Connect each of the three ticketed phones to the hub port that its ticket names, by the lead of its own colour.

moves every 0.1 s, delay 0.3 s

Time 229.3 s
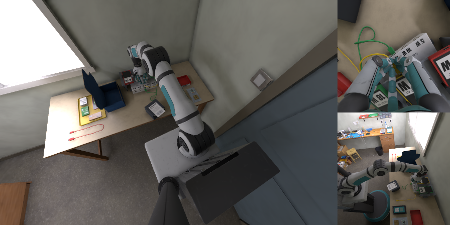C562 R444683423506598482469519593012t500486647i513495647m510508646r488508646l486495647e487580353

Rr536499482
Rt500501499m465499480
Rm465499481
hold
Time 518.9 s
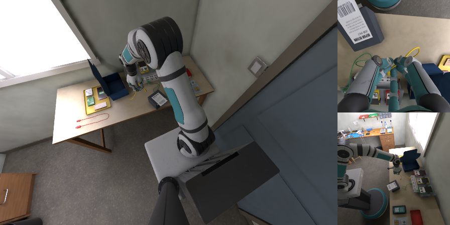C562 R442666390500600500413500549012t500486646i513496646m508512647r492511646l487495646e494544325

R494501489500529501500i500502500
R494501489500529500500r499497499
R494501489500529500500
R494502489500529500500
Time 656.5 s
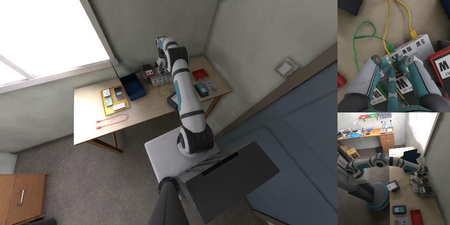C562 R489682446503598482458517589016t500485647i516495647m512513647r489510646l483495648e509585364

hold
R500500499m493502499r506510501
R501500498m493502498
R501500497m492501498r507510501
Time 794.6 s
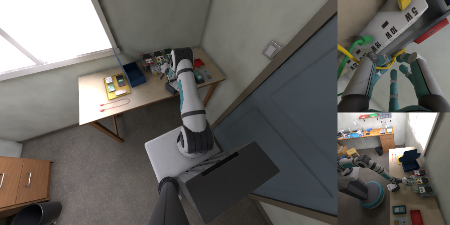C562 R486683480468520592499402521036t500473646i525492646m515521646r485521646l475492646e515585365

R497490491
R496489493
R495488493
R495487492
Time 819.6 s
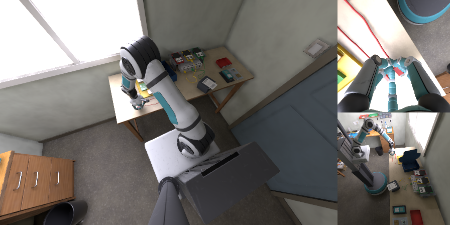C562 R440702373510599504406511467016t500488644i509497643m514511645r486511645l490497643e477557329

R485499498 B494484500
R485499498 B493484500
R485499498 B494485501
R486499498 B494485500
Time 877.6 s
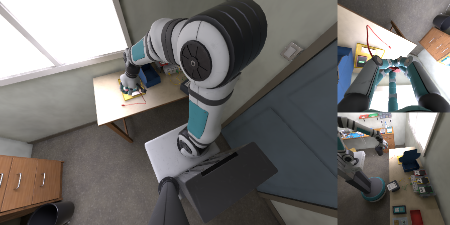C562 R438638362462593502408462506016t500489644i511497644m514511646r485513646l490497644e518528294

R502478500e500479500
R502478500e500479500
R501478499e500479500
R501478499e500479500
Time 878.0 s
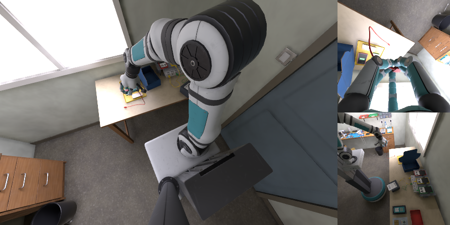C562 R438638362462593502408462506016t500489644i511497644m514511646r485513646l490497644e518527294

R502477500e500479500
R502478500e500479500
R502479500e499479501
R502482500e498479502
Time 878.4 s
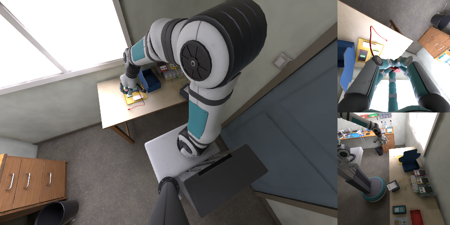C562 R438638362462593502408462506016t500489644i511497644m514511646r485513646l490497644e518526294

R502486500e498481503
R502491499e498489502
hold
hold
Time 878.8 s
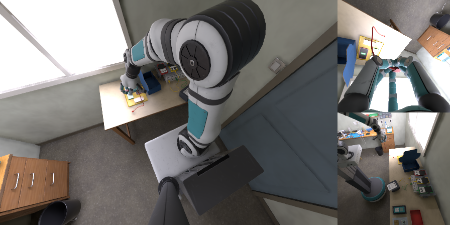C562 R438639362462593503408462506016t500489644i511497644m514511646r485513646l490497644e517527295

hold
hold
hold
hold
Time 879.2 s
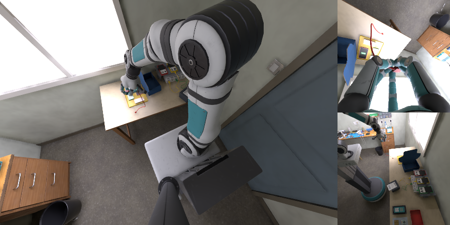C562 R438639362462593502408462506016t500489644i511497644m514511646r485513646l490497644e517527295

hold
hold
hold
hold
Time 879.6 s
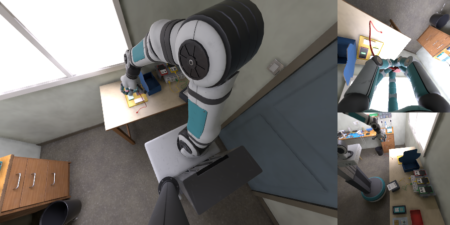C562 R438639362462593502408462506016t500489644i511497644m514511646r485513646l490497644e517527295

hold
hold
hold
hold
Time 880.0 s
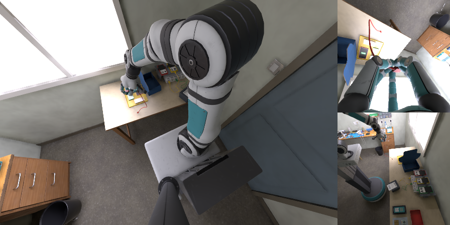C562 R438639362462593502408462506016t500489644i511497644m514511646r485513646l490497644e517527295

B498496500
B493486500
B486474500
B480464500
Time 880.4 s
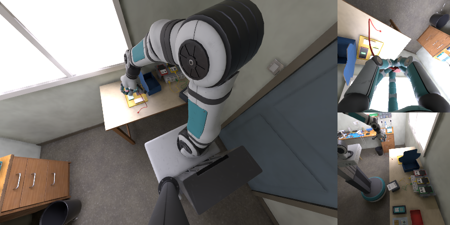C562 R438639362462593502408462506016t500489644i511497644m514511646r485513646l490497644e518527295

B478459500
R502499499 B479459500
B482466500
B487477500
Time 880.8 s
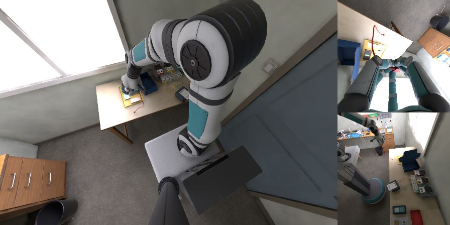C562 R439639362462593502408462506016t500489644i511497644m514511646r485513646l490497644e516526294

B494490500
hold
hold
hold
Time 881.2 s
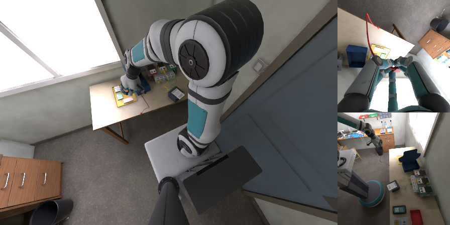C562 R437639362462592502408462506016t500489644i511497644m514511646r485513646l490497644e515527295

hold
hold
hold
hold
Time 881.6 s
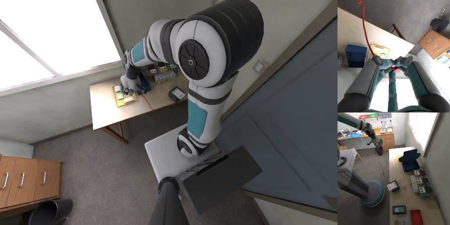C562 R438640362462593502408462506016t500489644i511497644m514511646r485513646l490497644e518527295

hold
hold
hold
hold
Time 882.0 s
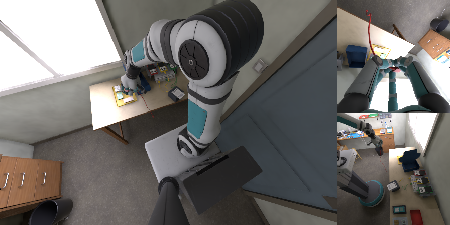C562 R438639362462593502408462506016t500489644i511497644m514511646r485513646l490497644e517527295

hold
hold
hold
hold
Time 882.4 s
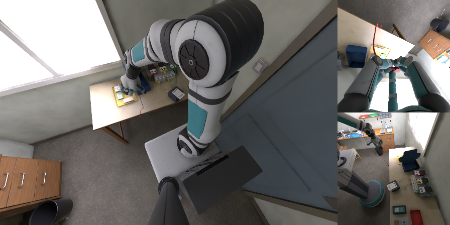C562 R438639362462593502408462506016t500489644i511497644m514511646r485513646l490497644e517527295

hold
hold
hold
hold
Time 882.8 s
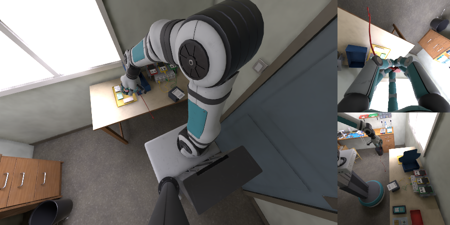C562 R438639362462593502408462506016t500489644i511497644m514511646r485513646l490497644e517527295

hold
hold
hold
hold
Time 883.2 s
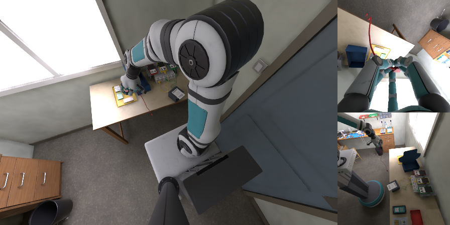C562 R438639362462593502408462506016t500489644i511497644m514511646r485513646l490497644e517527295

hold
hold
hold
hold
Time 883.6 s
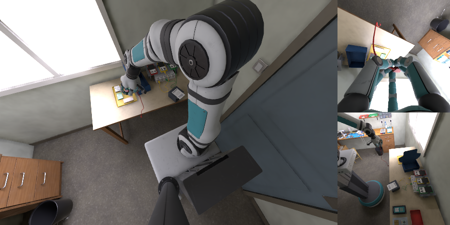C562 R438639362462593502408462506016t500489644i511497644m514511646r485513646l490497644e517527295

hold
hold
hold
hold
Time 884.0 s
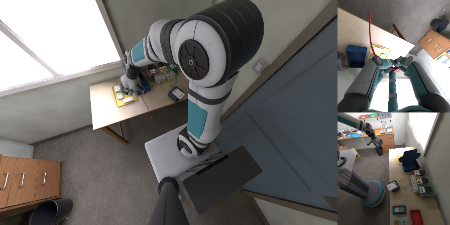C562 R438639362462593502408462506016t500489644i511497644m514511646r485513646l490497644e517527295

R511499503500507501500
R520500505500514501500
R525500506500517502500
R526500507501518502500
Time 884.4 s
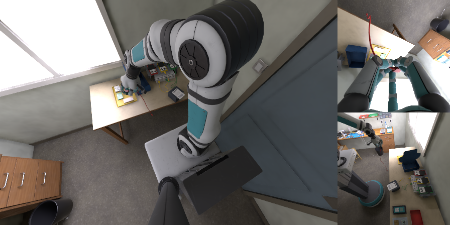C562 R438639362462593503408462507016t500489644i511497644m514511646r485513646l490497644e518527295

R525500508501518501500
R525500508501518501500
R525500508501519501500
R526500508501519501500
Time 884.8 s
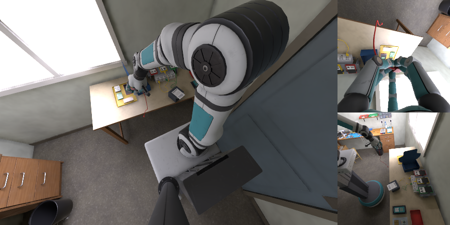C562 R448640365462591513413460530016t500489644i511497644m514511646r485513646l490497644e522526290

R526501508501518501500
R526501509501518501500
R526500510501519501500
R527500510501519501500
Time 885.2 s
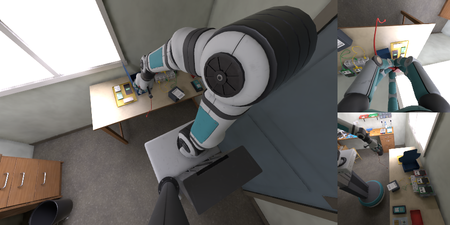C562 R460640370466590525427457554016t500489644i511497644m514511646r485513646l490497644e527525284

R527500511501518501500
R527500512502518501500
R528501513502519500500
R528500514501519500500
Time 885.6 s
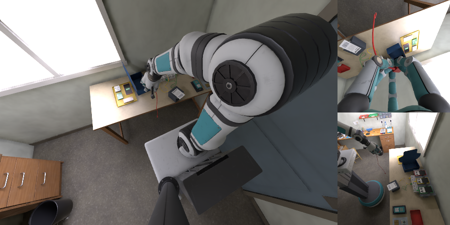C562 R471640374472589535446455571016t500489644i511497644m514511646r485513646l490497644e529525280

R528500515501519501500
R528500515502519501500
R526500514502517500500
R523500513502515500500
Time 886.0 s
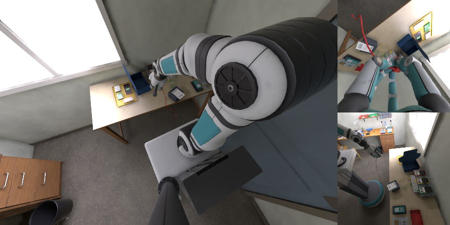C562 R481641380481589542465454581016t500489644i511497644m514511646r485513646l490497644e529525279

R515500508501510500500
hold
hold
hold
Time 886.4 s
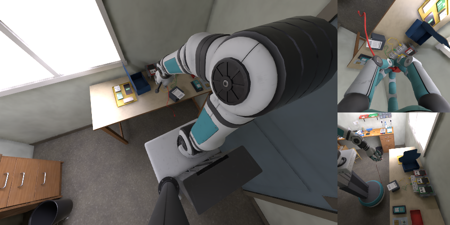C562 R492641386492587548486451586016t500489644i511497644m514511646r485513646l490497644e528525280

hold
hold
hold
hold
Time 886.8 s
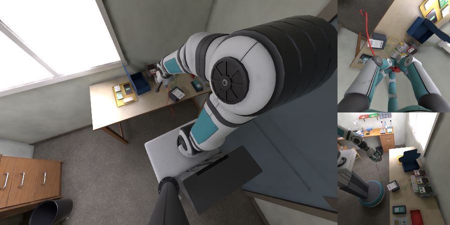C562 R492641386492587548486451586016t500489644i511497644m514511646r485513646l490497644e528525280

R501501500
R501505500e500505501
R501511500e500512500
R501517500e500518500
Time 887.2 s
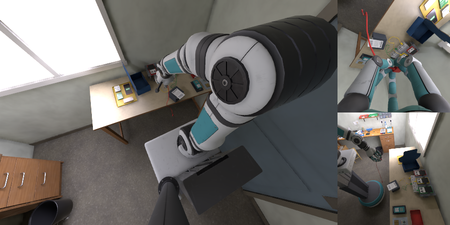C562 R492641386492587548486451586016t500489644i511497644m514511646r485513646l490497644e528525281

R501522500e499520502
R501525500e498521504
R501523500e499521502
R501520500e500521500
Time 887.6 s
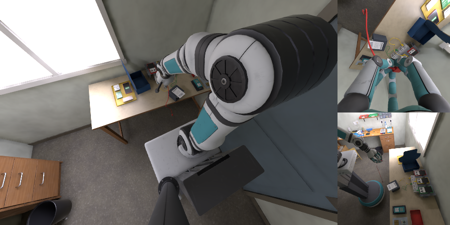C562 R492642386492587548486451586016t500489644i511497644m514511646r485513646l490497644e528525281

R501519499e500521499
R501520499e500521500
R501520500e500521500
R501520500e500521500
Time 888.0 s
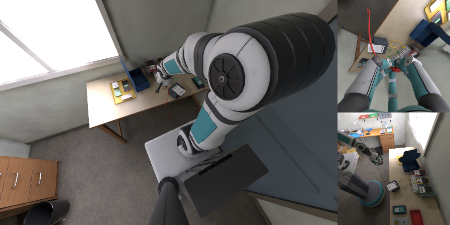C562 R492643386492587548486451586016t500489644i511497644m514511646r485513646l490497644e528525282

R501520500e500521500
R501519500e500521499
R501519500e500521499
R501520500e500521500
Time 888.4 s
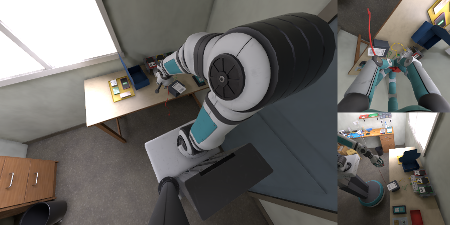C562 R492643386492587548486451586016t500489644i511497644m514511646r485513646l490497644e528525282

R501521500e500521500
R501520500e500521499
R501515499e502521496
R501509499e502516495
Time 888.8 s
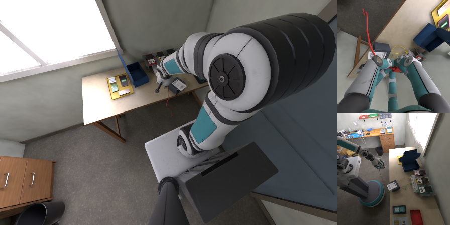C562 R492643386492587548486451586016t500489644i511497644m514511646r485513646l490497644e528525282

hold
hold
hold
hold
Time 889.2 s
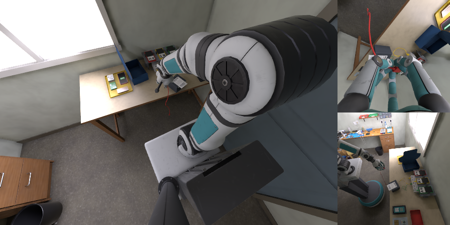C562 R492641386492587548486451586016t500489644i511497644m514511646r485513646l490497644e528525280

hold
R494507509
R486515519
R481519525
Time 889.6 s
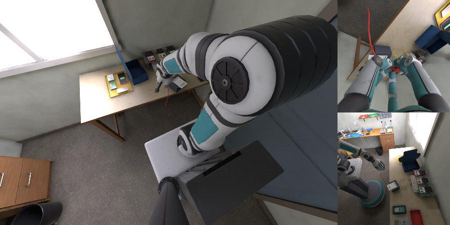C562 R492641386492587548486451586016t500489644i511497644m514511646r485513646l490497644e528525280

R481520526
R482520526
R483518528
R486517530
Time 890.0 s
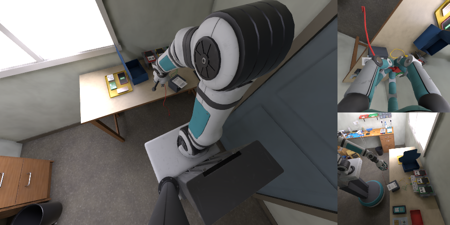C562 R484649395492588548486452586016t500489644i511497644m514511646r485513646l490497644e521526296

R489516531
R493513534500499501500
R496510536
R500509536
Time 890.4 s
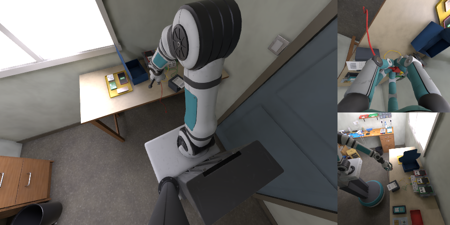C562 R478656406492588548486452587016t500489644i511497644m514511646r485513646l490497644e516530308

R502508536501499501500
R504506537
R505506537501500501500
R509506536501500501500
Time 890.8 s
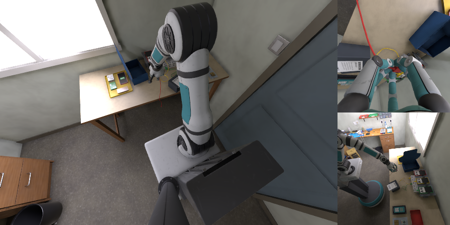C562 R477661424491588547486452586016t500489644i511497644m514511646r485513646l490497644e511538324

R512506535501499502500
R516505534
R520505532
R524505529500500501500
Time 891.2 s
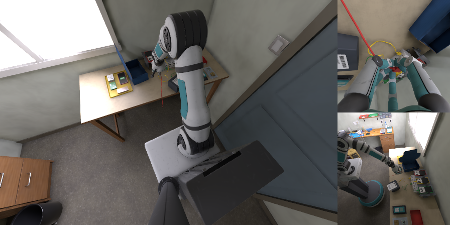C562 R480664440489587548486451586016t500489644i511497644m514511646r485513646l490497644e511545335

R527504528501500501500
R528504526501500501500
R529504525501500501500
R529504525
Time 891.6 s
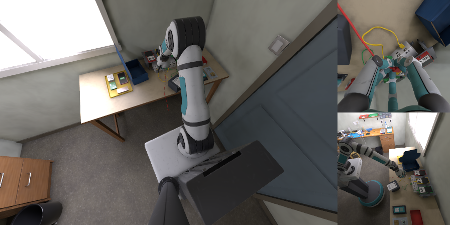C562 R489667453488587548486451586016t500489644i511497644m514511646r485513646l490497644e514551343

R529503525501500501500
R528503524
R525503521501500501500
R515502512
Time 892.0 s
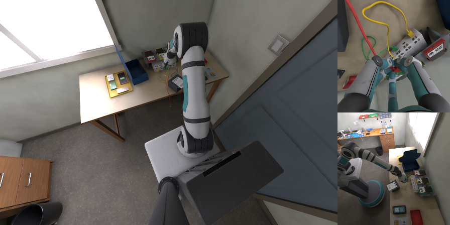C562 R501669464486586548487450586016t500489644i511497644m514511646r485513646l490497644e520557350

hold
R500498499
hold
hold
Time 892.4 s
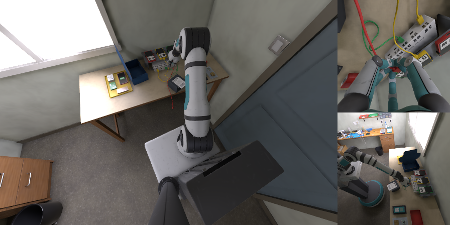C562 R508670470486586549487449585016t500489644i511497644m514511646r485513646l490497644e523561353

hold
hold
hold
R500498498
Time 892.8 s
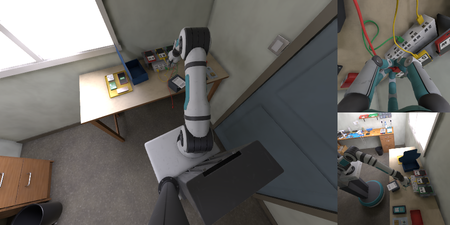C562 R508670470486586549487449585016t500489644i511497644m514511646r485513646l490497644e523561353

hold
hold
hold
hold
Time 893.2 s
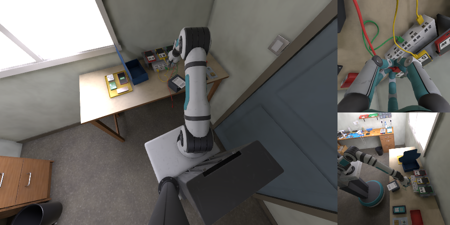C562 R508670470486586549487449585016t500489644i511497644m514511646r485513646l490497644e523561353

hold
hold
hold
hold
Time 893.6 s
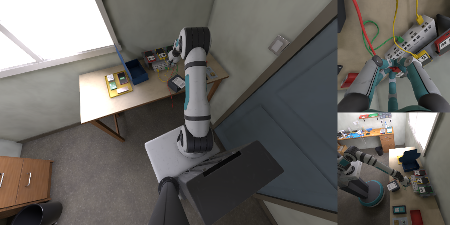C562 R508670470486586549487449585016t500489644i511497644m514511646r485513646l490497644e523561353

R500503500500499501500
R499508502
R499514504499500502500
R498518506499500503500
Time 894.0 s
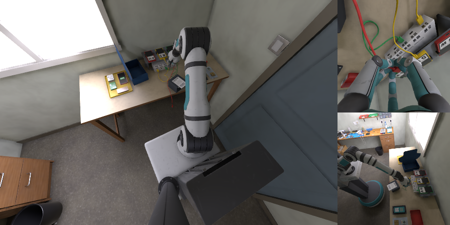C562 R508671470485586549487449585016t500489644i511497644m514511646r485513646l490497644e523562353

R499520506499500504500
R499519506499500503500
R499514504500500502500
R499510502500500502500
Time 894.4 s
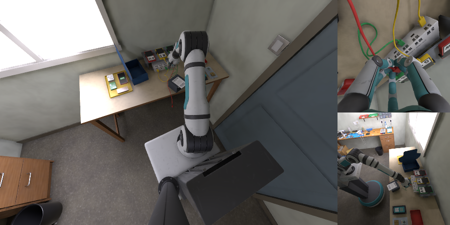C562 R507678473482586548489450586016t500489644i511497644m514511646r485513646l490497644e523568357

hold
R500501500
hold
R500499499
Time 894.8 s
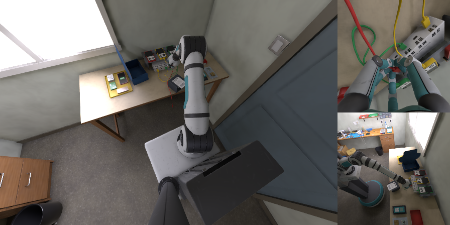C562 R506683474479586547490450586016t500489644i511497644m514511646r485513646l490497644e524572360

hold
hold
R500502499
R500506499500500499500
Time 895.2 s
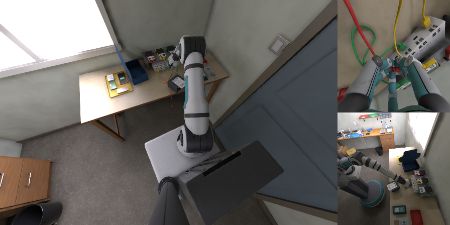C562 R506683474479586547490450586016t500489644i511497644m514511646r485513646l490497644e524572360

R499511500501500499500
R498514501501500498500
R499517500501500498500
R499517501501500498500
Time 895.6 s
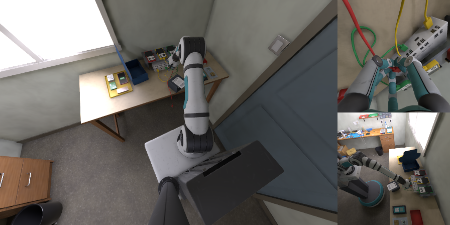C562 R506686474480586547490450586016t500489644i511497644m514511646r485513646l490497644e523574361

R499516500
R499514500501500499500
R499510500501500499500
R499507500501500499500
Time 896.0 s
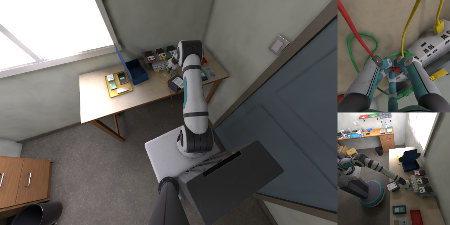C562 R505694475482586548488450586016t500489644i511497644m514511646r485513646l490497644e522579363

R500503500
R500502499
hold
hold
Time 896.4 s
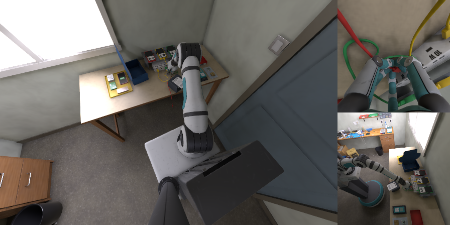C562 R505697475484586549488449585016t500489644i511497644m514511646r485513646l490497644e521581364

hold
R500500500
R500500501
R499500501
hold
